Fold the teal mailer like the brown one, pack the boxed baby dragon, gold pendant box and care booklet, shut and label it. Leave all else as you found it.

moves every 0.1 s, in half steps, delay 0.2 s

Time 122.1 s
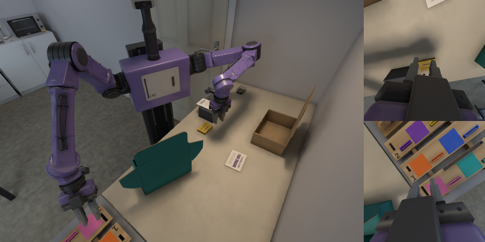C543 R419654295522588458411500454030e406551381 L537654413499600500411499454030e585592483

R494500501 L498498499500502500500
hold
hold
hold
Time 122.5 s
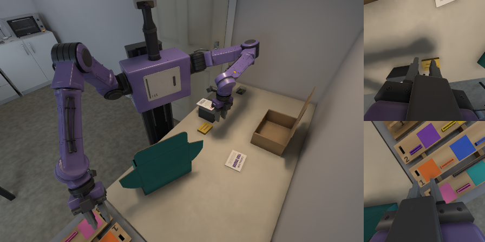C543 R423654294523588458412500452030e408551380 L539654415499600500412499452030e585592485

L500500500
hold
hold
R500498500 L500496500
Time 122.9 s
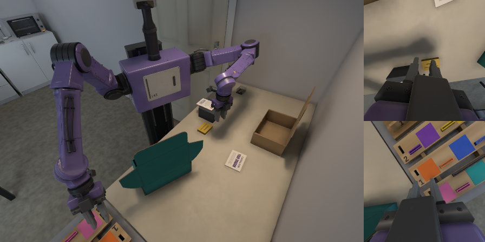C543 R422654294523588458412500452030e407551380 L539654415499600500412499452030e585592485

R500488500e500488500 L500488500e500488500
R500472500e500472500 L500472500e500472500
R500454500e500454502 L500454500e500456500
R500438500e501444504 L500438502e500444502
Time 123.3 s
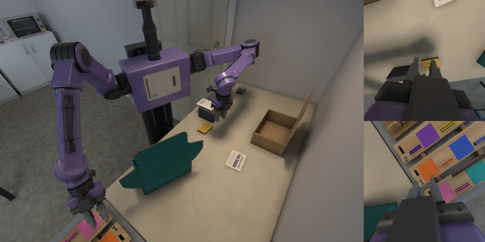C543 R422653294523588458412500452030e408549380 L539652415499600500412499452030e585591485

R500432500e503440505 L500432502e499440502
R500434500e503440503 L500436502e499440502
R500442500e500442502 L500442500e500442500
R500444500e500444500 L500444500e500444500
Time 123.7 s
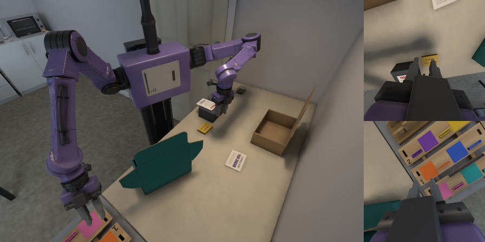C543 R422642294523588458412500452030e408540381 L539642415499600500412499452030e585581485

R500446500e500444500 L500446500e500446498
R500446500e500444500 L500446500e500444500
R500446502e500444500 L500446500e500444500
R500446502e498444500 L500446500e500444500
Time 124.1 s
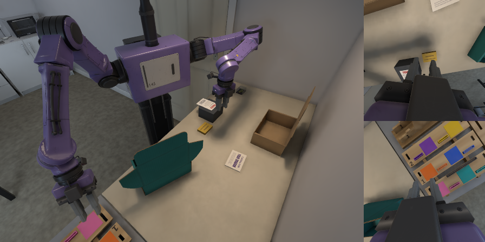C543 R422633294523588458412500452030e408531381 L539633415499600500412499452030e585572485

R500450500e497448497 L500450500e500448498
R500462500e496456493 L500464500e501456498
L500480500
hold
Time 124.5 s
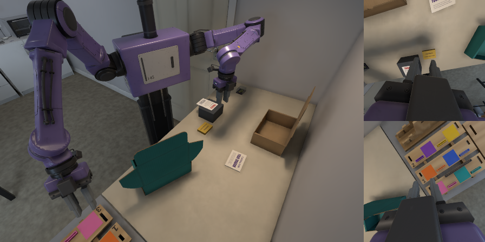C543 R422625294523588458412500452030e408522380 L539625415499600500412499452030e585564485

hold
hold
L539508517500512500503
L577520537500524500506
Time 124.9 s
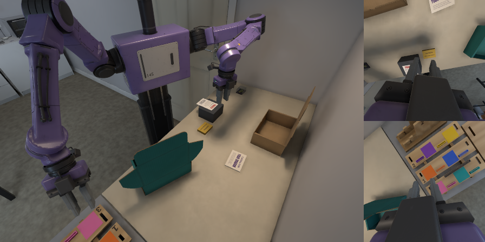C543 R423624294523588458412500452030e407521380 L539624415499600500412499452030e585562485

L606532557500534500500
L614538572500536500500
L610540583500538500500
L600540591500538498506
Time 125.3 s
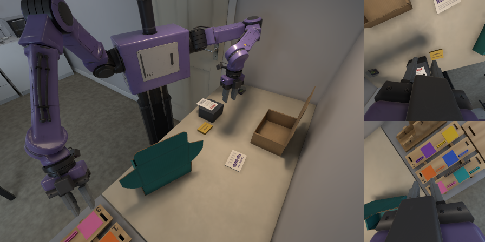C543 R423624294523588458412500452030e407521380 L553628422499600500406499466036e585569500

L589542600501538498500
L581542608501538498500
L575544616501538498500e422556621
L571544619501538498505
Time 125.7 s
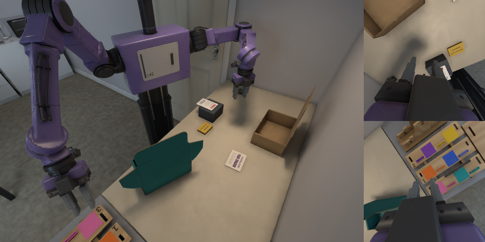C543 R422624294523588458412500452030e407521380 L568635437499600499401499487042e577580521

L569544619501538498500
L567542620502538500503
L565544620502536500500
L565544620502536500503
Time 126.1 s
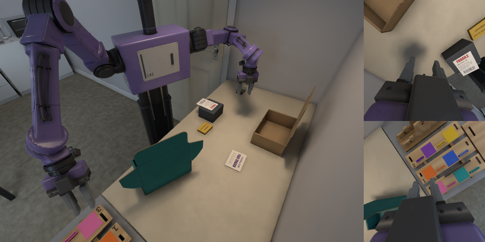C543 R423624294523588458412500452030e408521380 L579642456499600500400499508050e563588539

L565544620500536500500e407548549
L565544620500538500504e412550537
L562544621500540498500e418544528
L556544624501540498500e430518527
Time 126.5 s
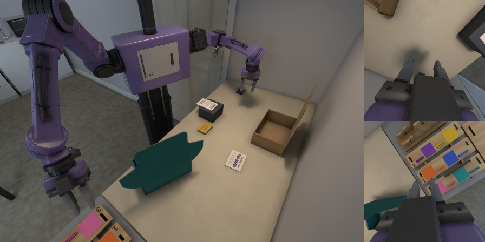C543 R422624294523588458412500452030e407521380 L590649475499600499404499528057e547595548

L546544627501540498500e439488529
L535542631502538500505e446462531
L517538634501536498500e442446532
L501540633500536498500e439440531
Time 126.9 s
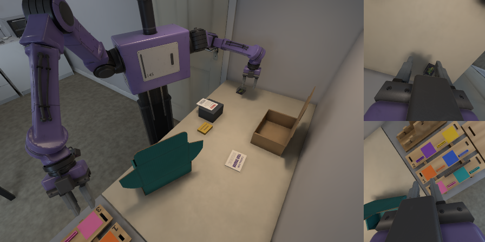C543 R423624294523588458412500452030e407521380 L598656495499600500413499549062e537596552

L490558615500538498500e453438526
L487574593500538498500e478450513
L491562558502530500500e492464508
L497536531
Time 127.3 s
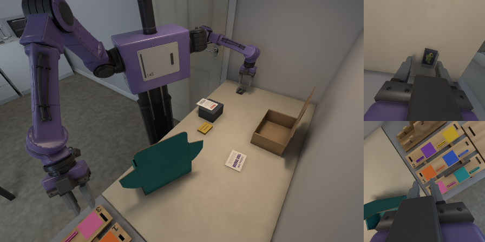C543 R422624294523588458412500452030e407521380 L598663513499600499423500563062e530589556

hold
L499504502
hold
hold
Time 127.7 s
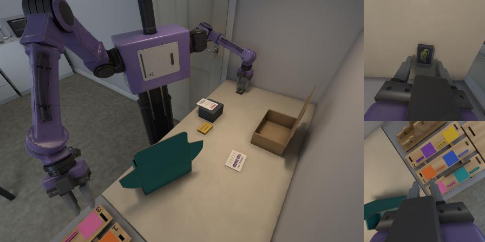C543 R423624294523588458412500452030e407521380 L597670519499600500430499571062e529584557

L501506504500496500500e504496499
R500500500 L500516508500492500500e504488501
L500532510e516484498
L499544506e524482496
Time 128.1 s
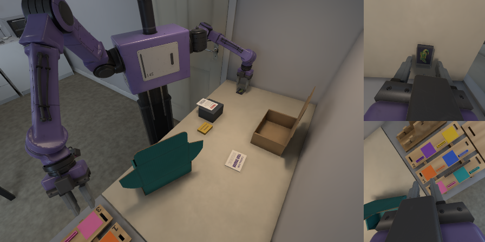C543 R422624294523588458412500452030e407520380 L597671519500600500428499570062e529584557

L501546504e531488493
L500542500e525490494
L500528500e516494496
Le508496498
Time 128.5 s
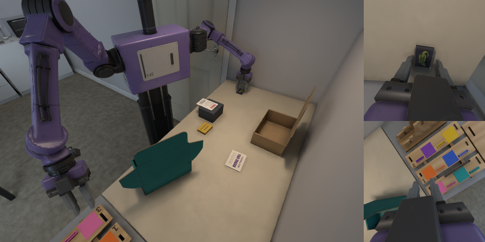C543 R422624294523588458412500452030e407521380 L597678520499600500427499568062e534582556

hold
L500500502500500498496
hold
L500500500500500500496
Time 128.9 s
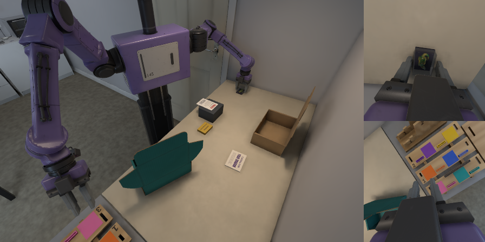C543 R422624294523588458412500452030e407521380 L597680520500600500427500569060e535581556

hold
L500500500500500500496
hold
L500498500500500500496
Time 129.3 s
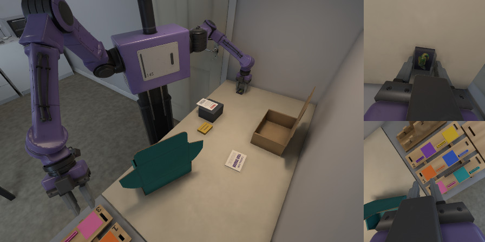C543 R422624294523588458412500452030e407521380 L597680520500600500427500569052e535581556

hold
L500500500500500500496
L500500500
L500498500
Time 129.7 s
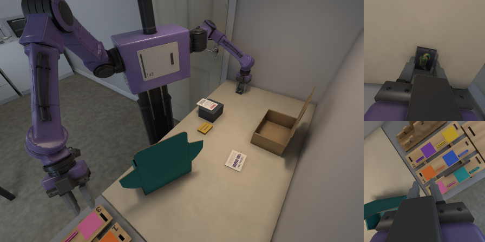C543 R422624294523588458412500452030e407521380 L597679520500600500427500569048e535581556

L500488500
L500474500e500472502
Re500500502 L500452500e504446501
L498438500e509426496
L500448500e505440497
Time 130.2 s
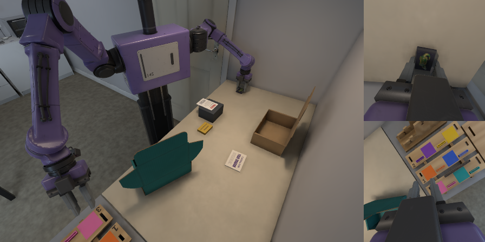C543 R423624294523588458412500452030e407521380 L597676520500600500427500568048e535578556

L500470498e503464497
L500488498
hold
hold
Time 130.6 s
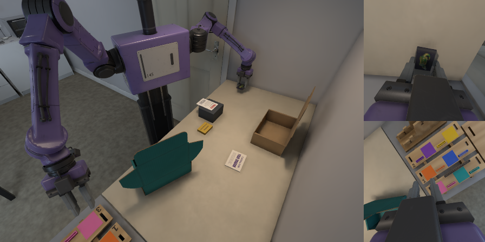C543 R422624294523588458412500452030e407521380 L597670520500600500427500568048e535570555

hold
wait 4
L484492459500492500500
L470484417500484500500
L457476381500478500500
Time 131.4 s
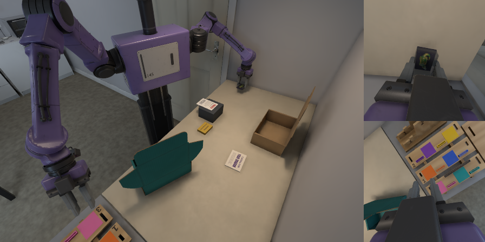C543 R422624294523588458412500452030e407521380 L597669520500600500427500568048e536570555

L453474369500476500500e543488482
L452474367498476500500e552496475
L452476367498476500500e559504472
L452476367498476500500
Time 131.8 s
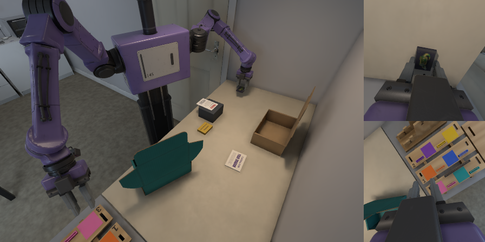C543 R422624294523588458412500452030e407521380 L591666502500600501420500559048e542567553

L454476367500476500500
L452476367500474500500
L452476366500474502500
L452474367499474502500
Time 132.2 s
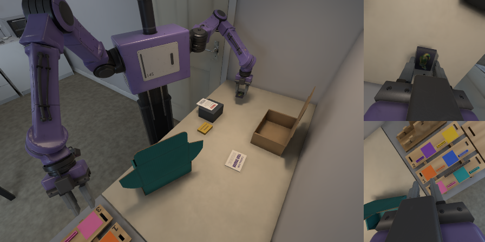C543 R422624294523588458412500452030e407521380 L583662480500600500412500548048e554568546

L454474367498476500500
L454474367498476500500
L452476366500476500500
L450476368500474500500
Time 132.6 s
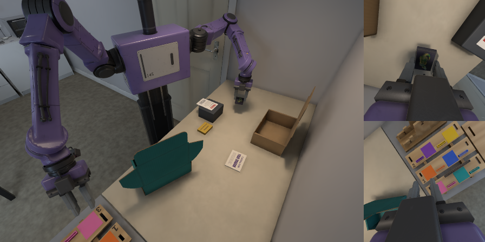C543 R422624294523588458412500452030e407521380 L576658459500600500406500535048e568573534

L446476369500474500500
L441478372498474500500
L432480376498474500500
L421484383498474500500
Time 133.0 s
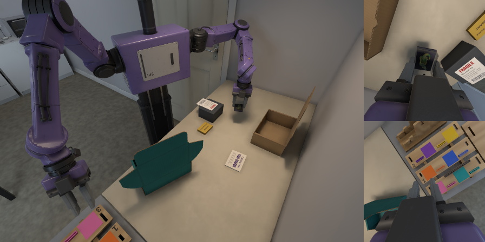C543 R422624294523588458412500452030e407521380 L568654437500600501402500522048e581578514

L412488389498474500500
L401492396500474498500e516520359
L393496404500474500500e504522359
L387498412500474500500e492522360
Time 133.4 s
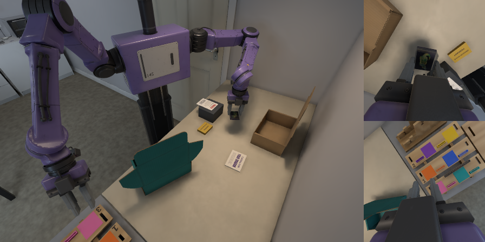C543 R422624294523588458412500452030e407521380 L555652418500600500400500508048e586582492

L384500417498476500500
L382500419498476500500
L382502419498476500500e460508368
L382502419498474500500e449510370
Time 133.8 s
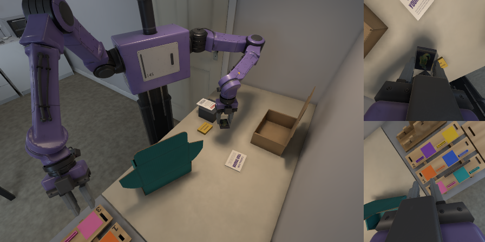C543 R422624294523588458412500452030e407521380 L539652405500600501400500495048e585584474

L382502419498474500500e437508373
L380502419498476500500e428504379
L382502419498476500500e419502385
L382502419498476500500e411502394
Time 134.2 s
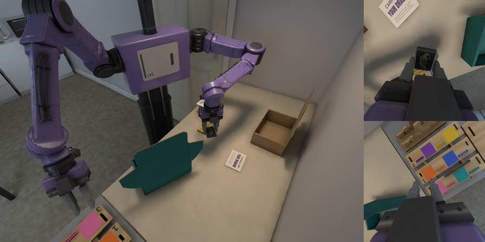C543 R422624294523588458412500452030e407521380 L518652390500600500402500479048e574585447

L382502419498476500500e405502403
L382502419498476500500e394500408
L382502419498474500500e386502416
L382502419498474500500e383504429
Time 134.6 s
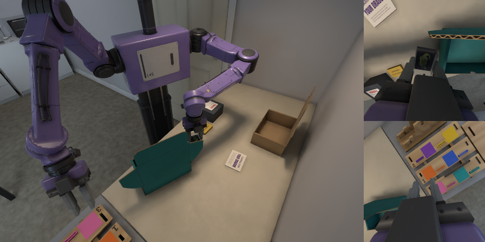C543 R422624294523588458412500452030e407521380 L499652377500600500406501467048e559586430

L389500423499476502500e380502438
L419500445499484502500e413504461
hold
L487500489
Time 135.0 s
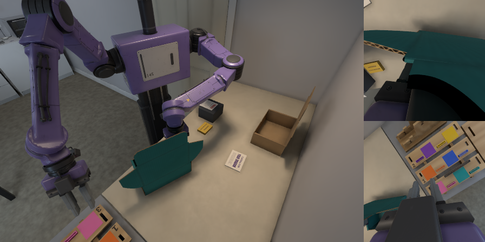C543 R422624294523588458412500452030e407521380 L482653366500600501411501455048e544586421

hold
hold
hold
hold
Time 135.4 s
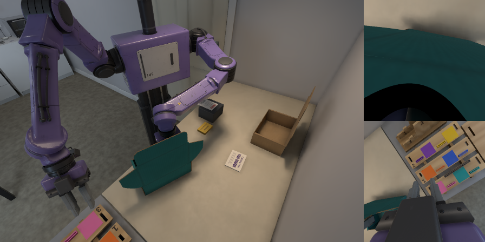C543 R423624294523588458412500452030e407521380 L477653362500600500412500452048e538586418

L503544495
L506588490e482550504
L509624488500502500500e473570506
L509630488e469572509
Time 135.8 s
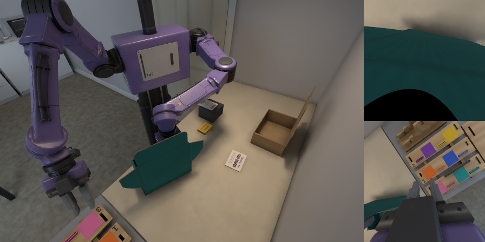C543 R422624294523588458412500452030e407521380 L477656361500600500412500452048e537589418

L508604490
L503572495
L502538500
L500520502500500500510
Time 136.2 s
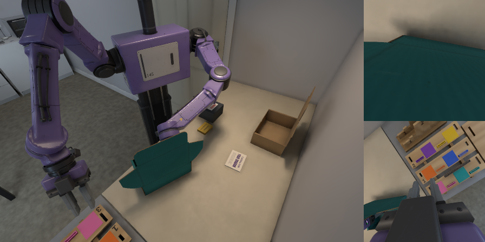C543 R422624294523588458412500452030e407521380 L478673359500600501412500452048e533597419

hold
hold
hold
hold
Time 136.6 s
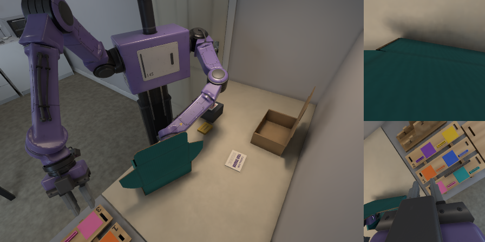C543 R422624294523588458412500452030e407521380 L478679359500600500412500453048e531600420

hold
hold
hold
L499456502
L497412505e528460495
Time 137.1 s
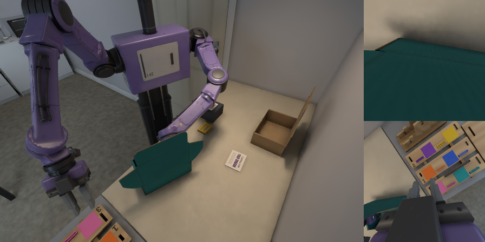C543 R422624294523588458412500452030e407521380 L478679359500600500412500453058e531600420

L498376509e535438492
L500370516500502500500e541438499
L515390536498514500500
L532418556496526499503
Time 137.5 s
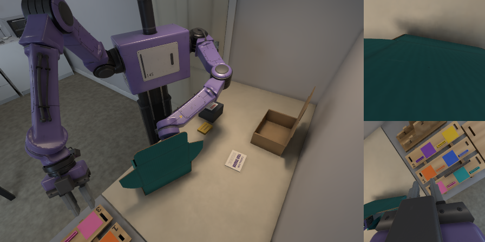C543 R422624294523588458412500452030e407521380 L478663360500600500412500453058e536592419

L551450578496536499500e596472541
L563470592494542499500e604490556
L569484599494546501500e604498566
L569492601494548501504e602502576
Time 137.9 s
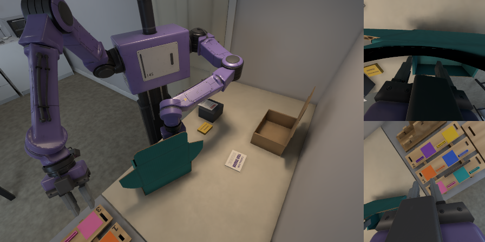C543 R422624294523588458412500452030e407521380 L484652371500600497405499468061e550586424

L570500603494548501500e596506584
L570506603496548499500e590512592
L567514601496548499500e581520598
L567520599494548499503
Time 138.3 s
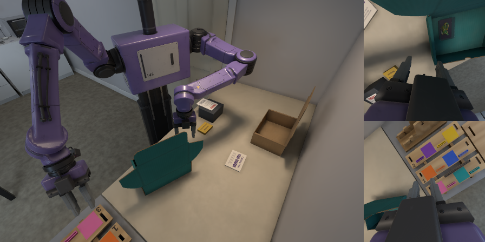C543 R422624294523588458412500452030e407521380 L495651387497600493400497494065e566587437

L564530598494548501500
L564536596494548501500
L564540596494548499500e551520628
L561544594494548499504e542518634
